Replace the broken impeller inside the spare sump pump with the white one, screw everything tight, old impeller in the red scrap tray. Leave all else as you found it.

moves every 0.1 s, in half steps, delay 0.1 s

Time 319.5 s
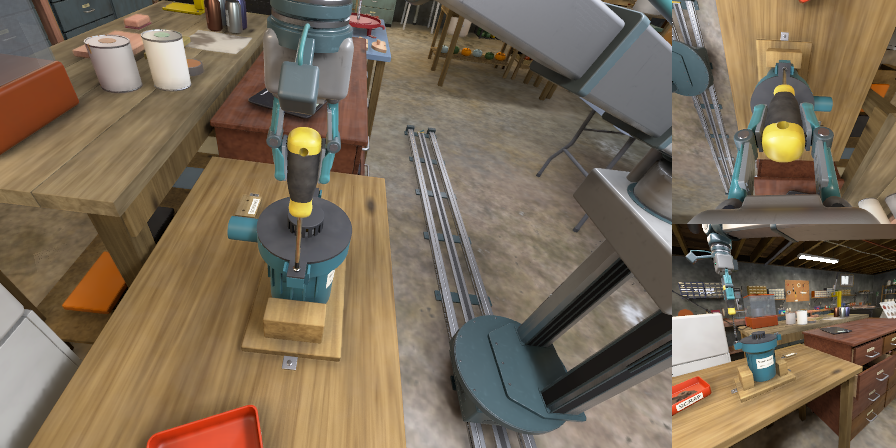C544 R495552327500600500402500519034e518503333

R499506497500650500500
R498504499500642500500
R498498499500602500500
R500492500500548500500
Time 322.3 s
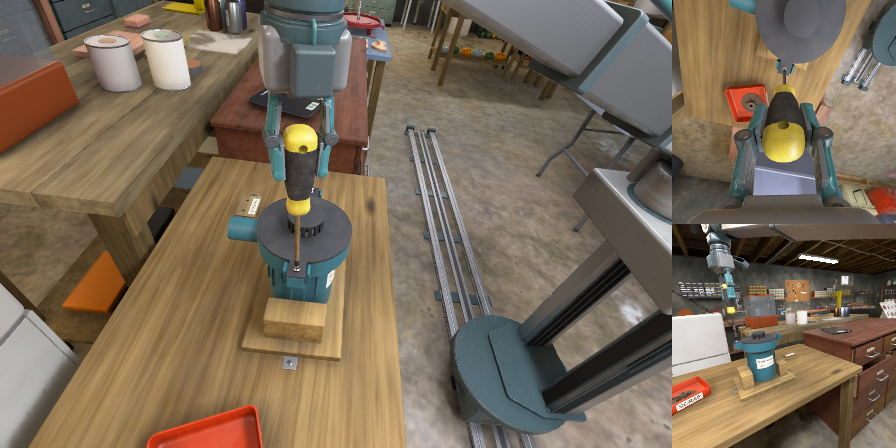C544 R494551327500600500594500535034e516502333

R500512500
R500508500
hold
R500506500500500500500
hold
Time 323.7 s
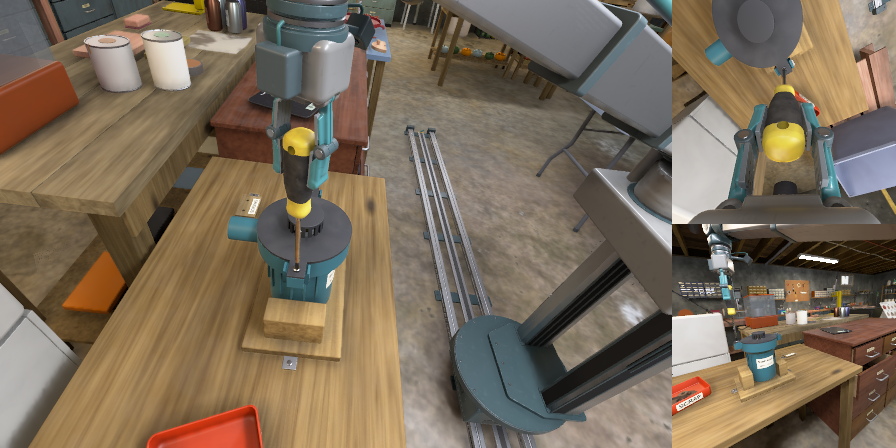C544 R494552327500600500580500439034e517503334

R502506501500648500500
R502506501500648500500
R502506501500650500500
R503506499500650500500
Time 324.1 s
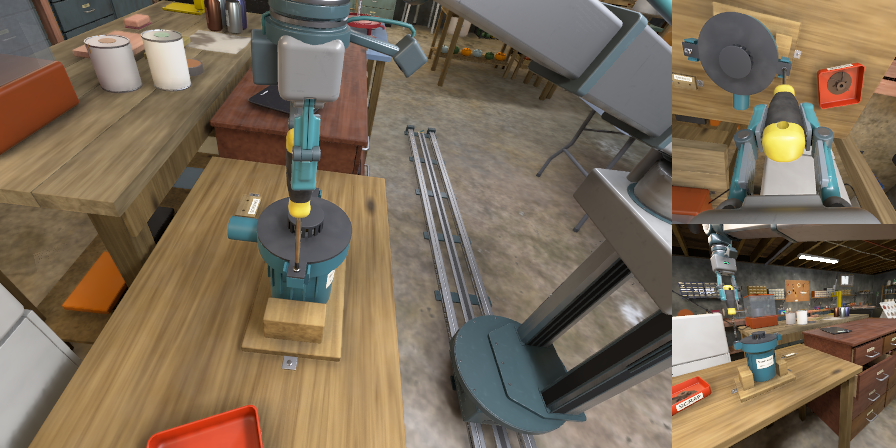C544 R495552327499600500496500400034e518503334

R498506499501650498500
R499506497501648498500
R501506498500648500500
R501506498500648500500
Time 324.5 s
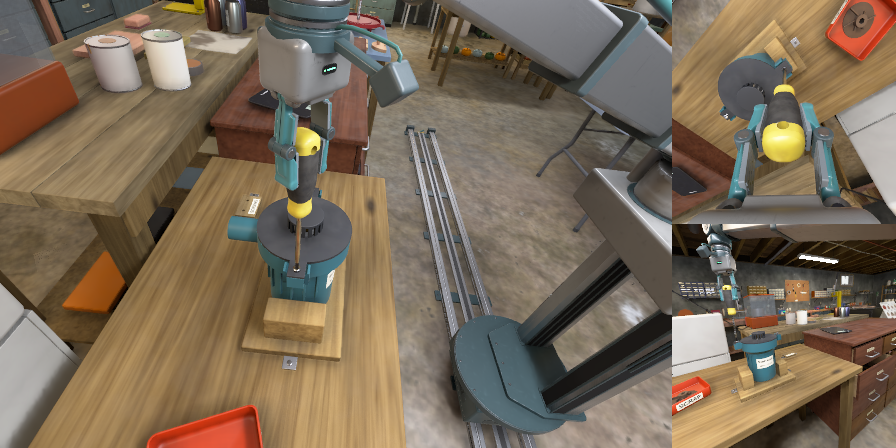C544 R494552327500600500429500430034e517503334

R501506498500650500500
R501506498500650500500
R501506498500648500500
R499506497500648500500
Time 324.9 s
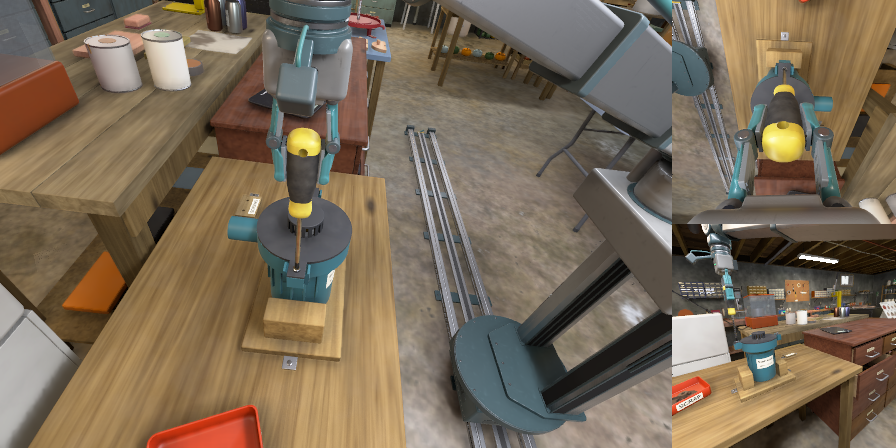C544 R495553327499600500402499519034e518503333

R499506502498648499500
R497506501498642499500
R500500500500492500500
hold
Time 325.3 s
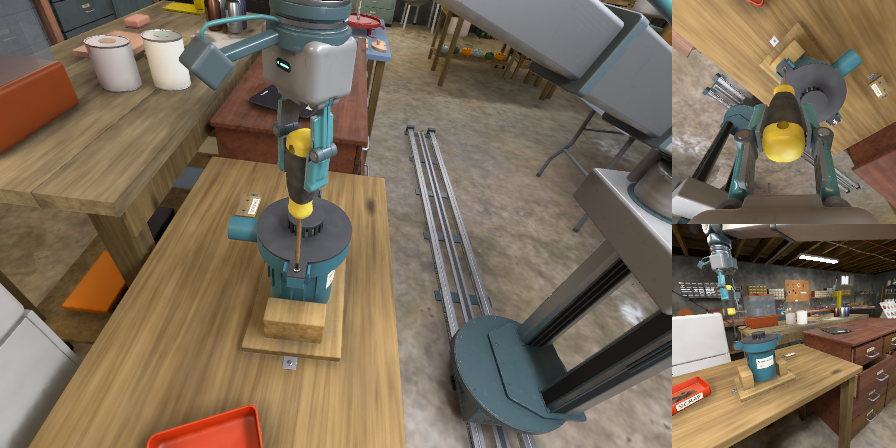C544 R495553327500600500436500577034e518503333

hold
R500500500
hold
hold
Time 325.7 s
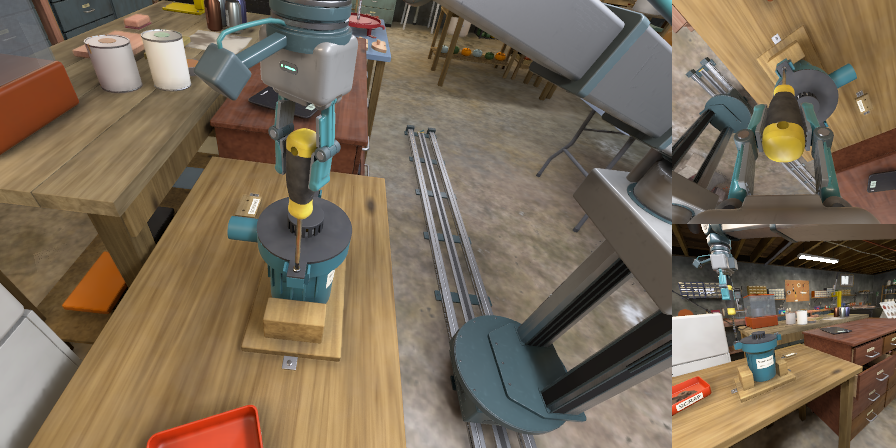C544 R495553327500600500416500555034e518503333

R500494500
R500486500500494500500
R500472500
R500460500
R502456501
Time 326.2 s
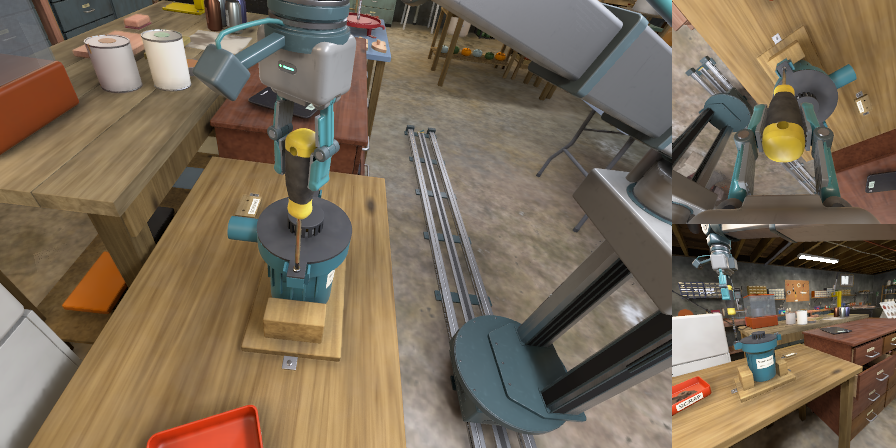C544 R494552327501600500416500554034e517502333

hold
hold
hold
hold
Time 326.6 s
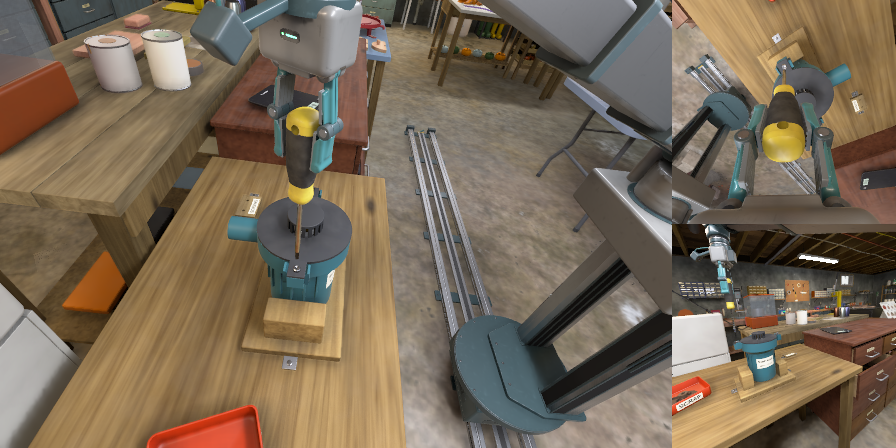C544 R494547327500600500415500553034e517498333

hold
hold
hold
R500500500
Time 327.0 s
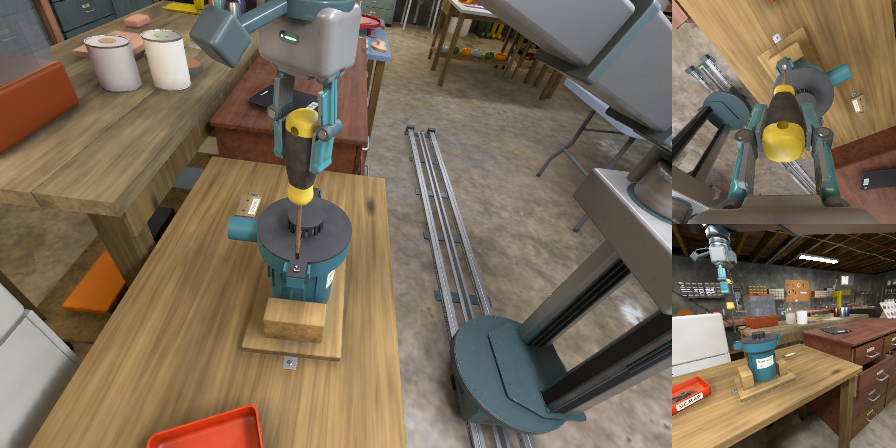C544 R494547327500600500415500553034e517498333

hold
R498502499
hold
hold
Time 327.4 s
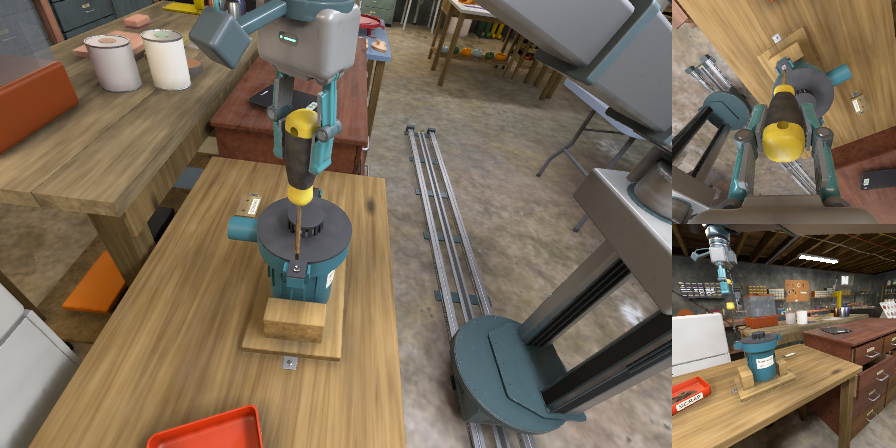C544 R494547327500600500415500553034e517499333

hold
R501494506500482500500
R501486510500458500500
R503478518500422500500
R503472525500396500500
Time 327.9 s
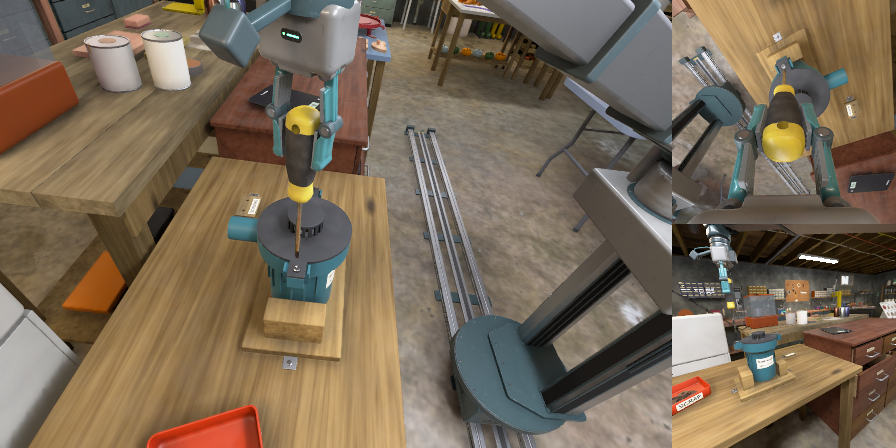C544 R494546328500600500409500540034e517498334

R503474533500378500500
R502478537500370500500
R501486539501366498500
R503490540503364499500
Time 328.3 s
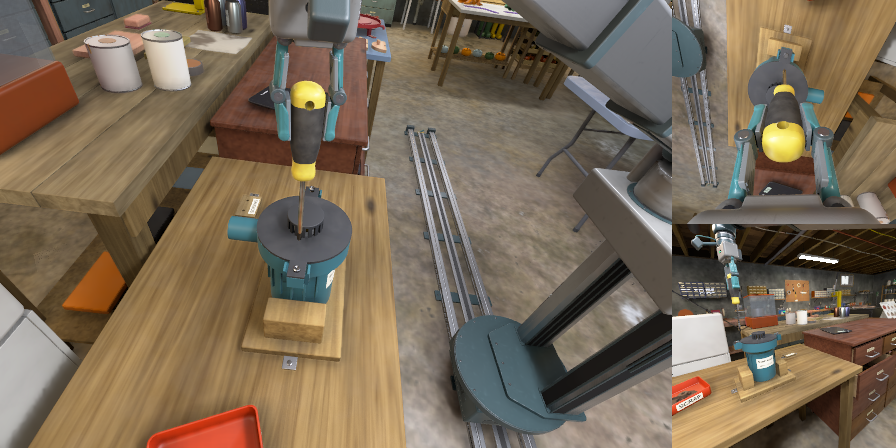C544 R495542334500600500407500462034e518494340

R504494543503364499500
R505496548500364500500
R505498548500364500500
R501500546501364498500
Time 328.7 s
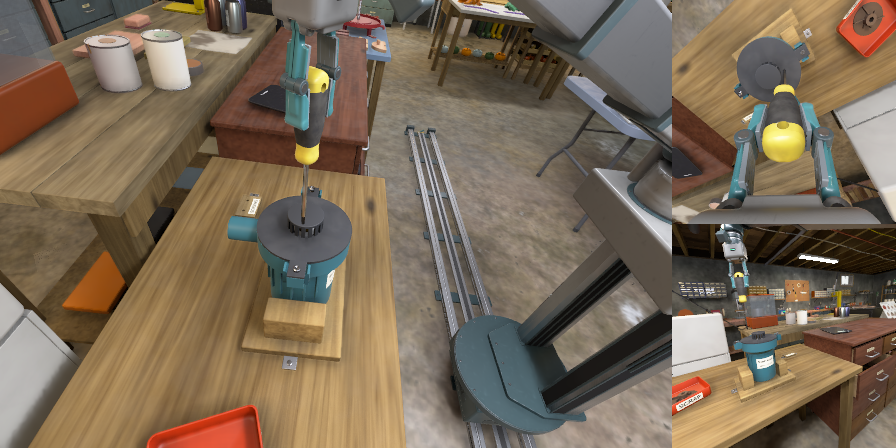C544 R496541342500600500462500407034e519493346

R500500548501364498500
R501500546501364498500
R504500550500364500500
R505500548500364500500
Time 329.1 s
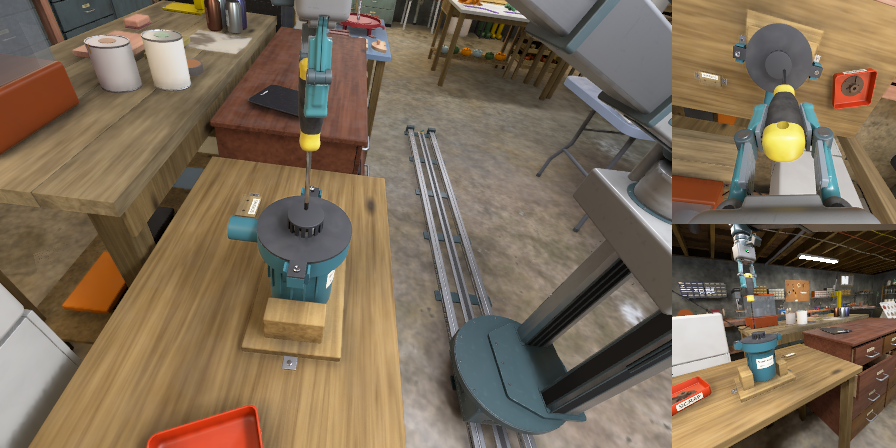C544 R496541350500600500540500408034e519493353

R503500547500364500500
R503498547500364500500
R504498550500364500500
R504498550500364500500
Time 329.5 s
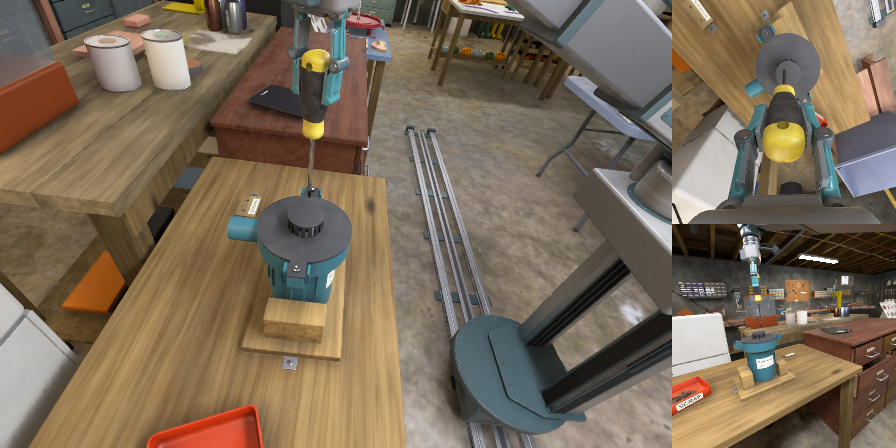C544 R497541358500600500593500464034e520494361

R506500546502364501500
R501500543503364499500
R502502542503364499500
R501504543501364498500
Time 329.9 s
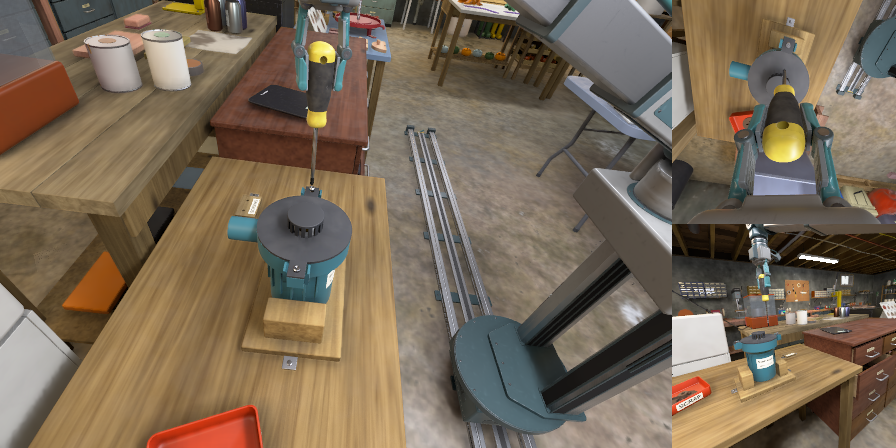C544 R497541365500600501595500532034e521494366

R504510545500366500500
R504514543500372500500
R503516533500394500500
R502514523500422500500
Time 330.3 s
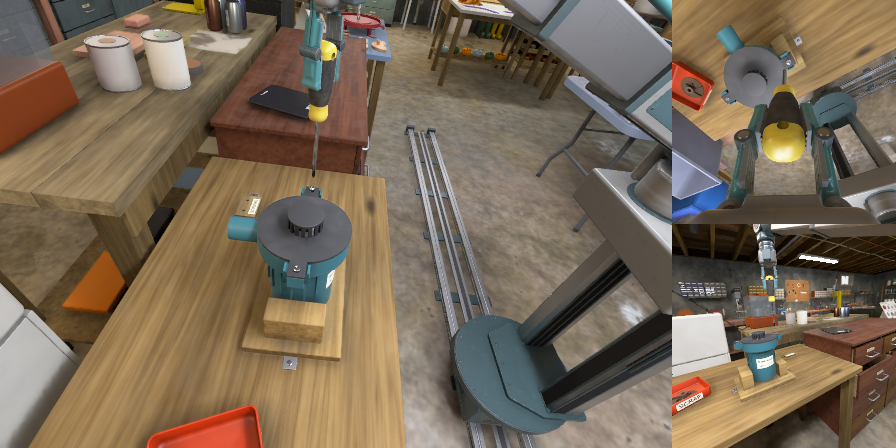C544 R498543373499600501539500592034e521496373

R501508513500454500500
hold
hold
hold
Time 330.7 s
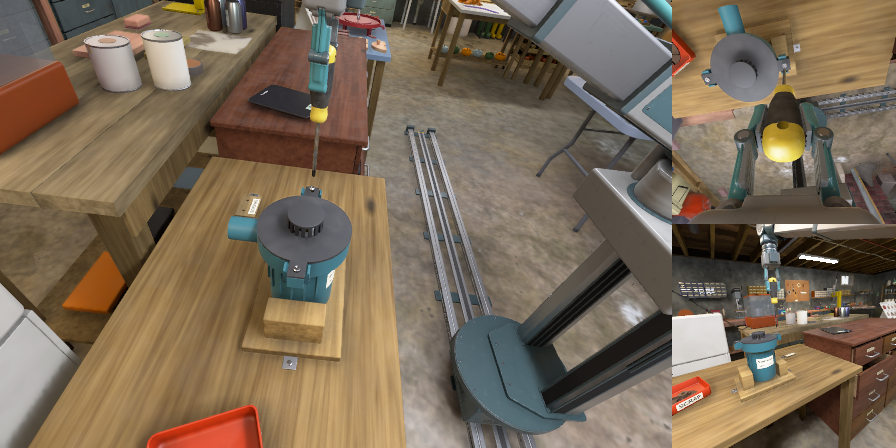C544 R498544374499600500519500598034e522497375

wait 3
R502498501
hold
hold
R500502500
R500506500
R500510500
R500512500
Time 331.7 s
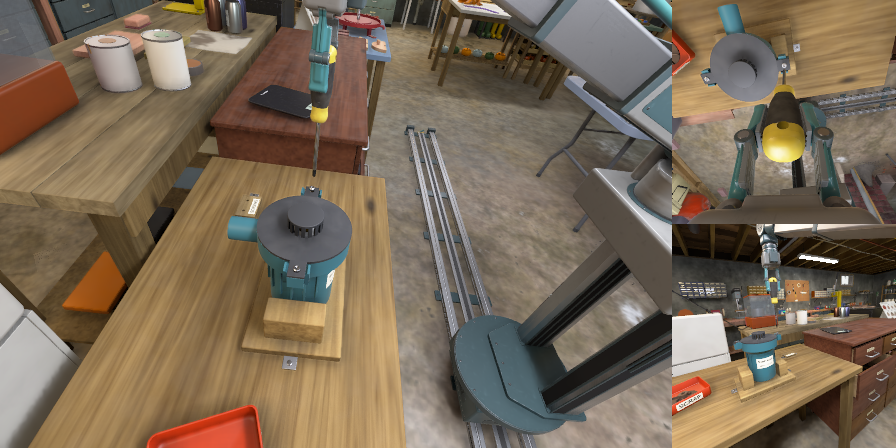C544 R498545374499600500520500598034e522497375

R498514499
R498514499
R498514499
R500514500
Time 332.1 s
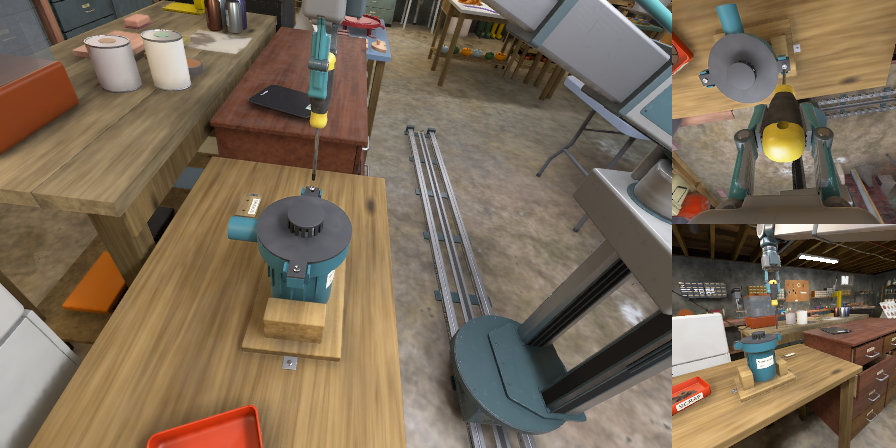C544 R498547374499600500520500598034e522499375

R500514500
R500514500
R500514500
R500514500
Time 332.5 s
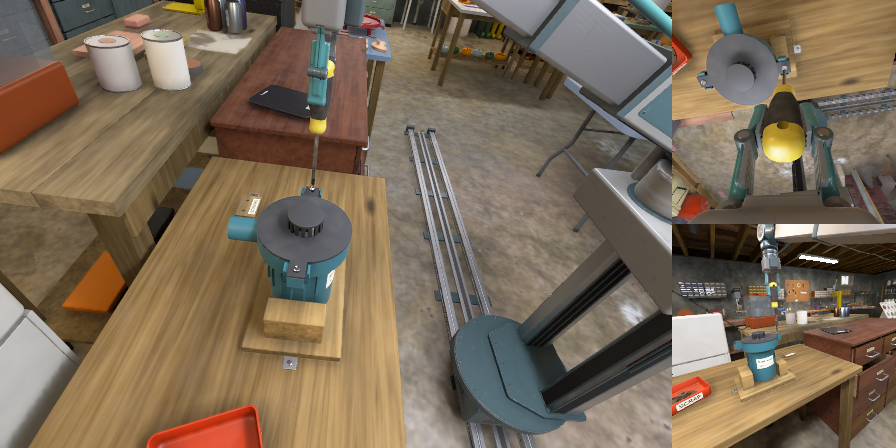C544 R498550374499600500520500598034e522502375

R500514500
R500514500
R499500502
hold
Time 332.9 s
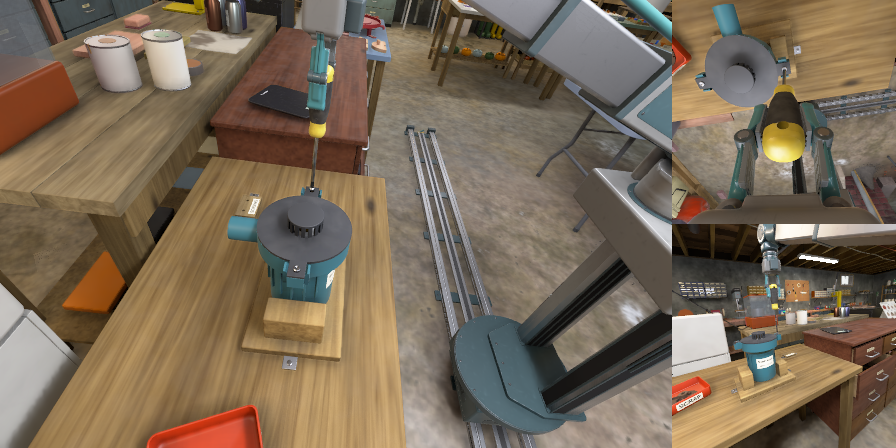C544 R498551374499600501520500598034e522503375

hold
R500500500
hold
hold
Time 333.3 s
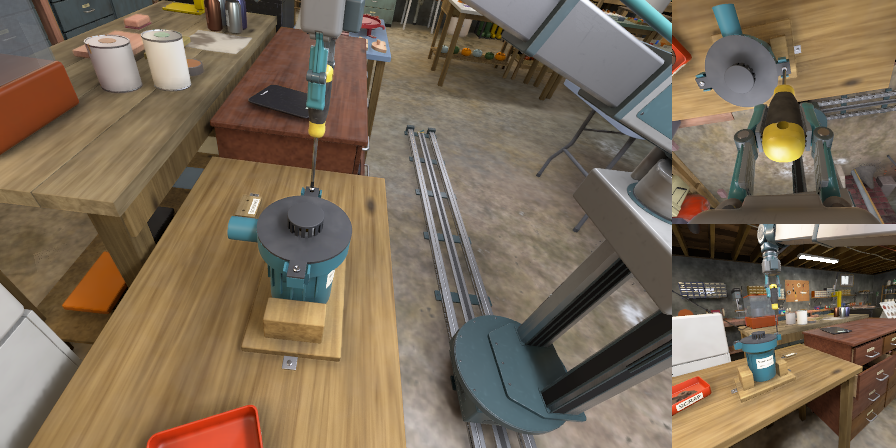C544 R498551374499600500520500598034e522502375

R497504498501548498500
R499506502500598500500
R497508501500638500500
R496508502500650500500
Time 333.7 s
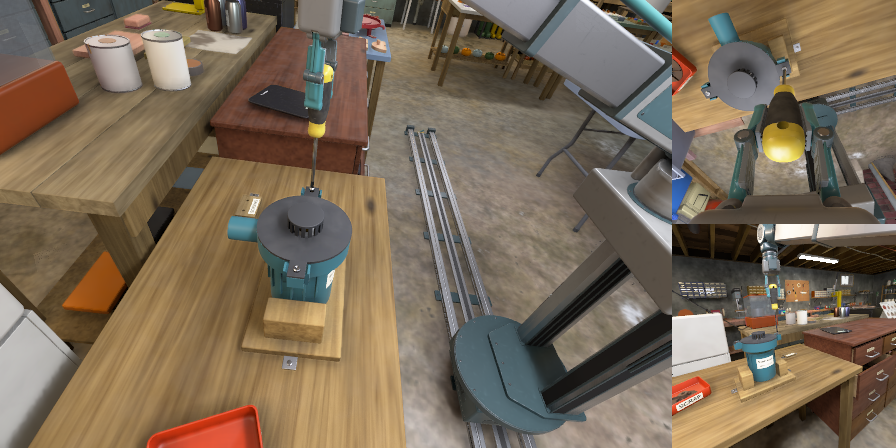C544 R497551374500600501541500591034e521502375

R497506501500654500500
R498506503500654500500
R498506503500654500500
R498506503500654500500
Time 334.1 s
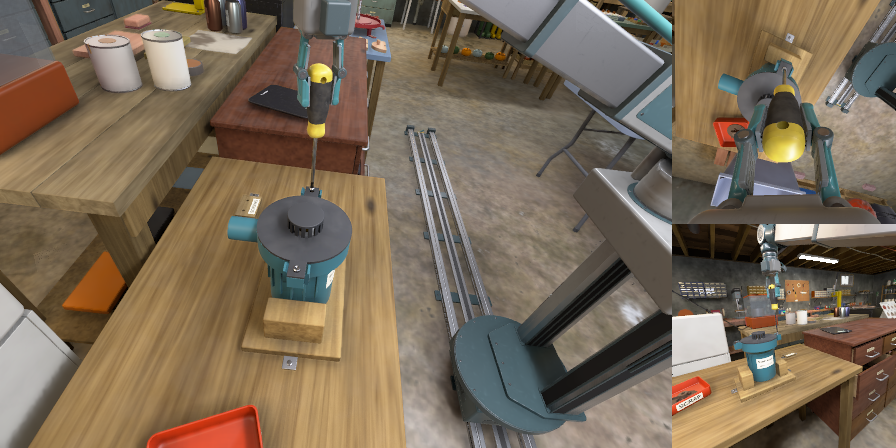C544 R497551375500600500599500516034e521503376

R500506504500654500500
R501506503500654500500
R502506501502654501500
R503506499502654501500
